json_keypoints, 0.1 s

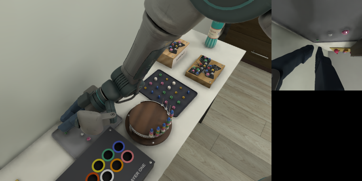R 722 -18 49, 62 60 -50, -62 77 16, 11. Base. Camera 410 145 565, 25 -58 -78, -92 -39 0
{"arm": {"points": [647.4, -90.6, 110.0, 731.2, -30.3, 47.0, 711.9, -6.3, 51.9]}, "base": [0.0, 0.0, 0.000]}

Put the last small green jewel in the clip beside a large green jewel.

{"arm": {"points": [652.7, -81.9, 104.1, 736.9, -21.6, 41.5, 717.6, 2.4, 46.4]}, "base": [-0.1, -0.1, 0.000]}
